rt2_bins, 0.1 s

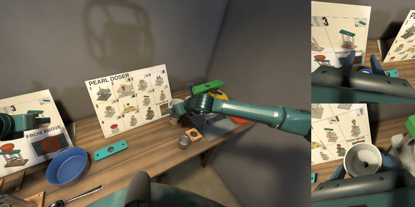R 566 -163 130, 67 24 -71, 34 -94 0, 89. L 453 385 223, 71 4 -71, 5 -100 -1, 44. Base. Camera 113 -9 579, 74 -7 -67, -10 -99 0

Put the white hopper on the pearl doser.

0 129 126 140 128 128 128 75 128 128 128 128 128 128 152 128 128 128
